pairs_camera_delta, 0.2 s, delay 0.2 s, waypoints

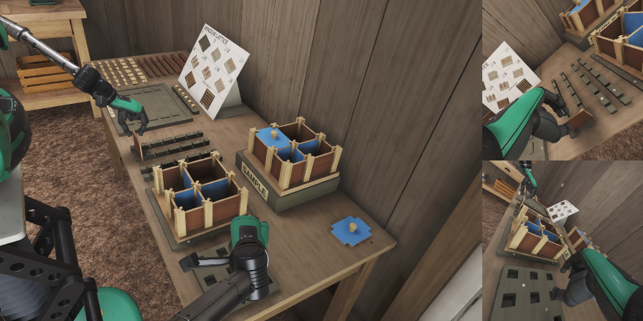R -5 188 725, -5 53 85, 3 -85 53, 19, tips 15 23 125, 15 71 125, 6 43 74, -10 41 66, -21 39 59. L -349 -95 1072, -6 79 62, -89 24 -40, 18, tips 15 -30 125, 24 -63 125, 6 -63 126, -10 -40 66, -21 -40 59. Base. Camera 703, 6 -79 -61

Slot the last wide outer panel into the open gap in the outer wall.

R: position x=+1 y=+0 z=+0 rotation rx=+0.0 ry=+0.2 rz=+0.1 grip=+1 thumb thumb_x=+0 thumb_y=+0 thumb_z=+0 index index_x=+0 index_y=+0 index_z=+0 middle middle_x=+0 middle_y=+0 middle_z=+0 little little_x=+0 little_y=+0 little_z=-1 | L: position x=-1 y=+9 z=+11 rotation rx=+0.0 ry=+0.1 rz=+0.0 grip=+1 thumb thumb_x=+0 thumb_y=+0 thumb_z=+0 index index_x=+0 index_y=+0 index_z=+0 middle middle_x=+0 middle_y=+0 middle_z=+0 ring ring_x=+0 ring_y=+0 ring_z=-1 little little_x=-1 little_y=+0 little_z=-1 | base forward=+0 left=+0 turn_left=+0.0
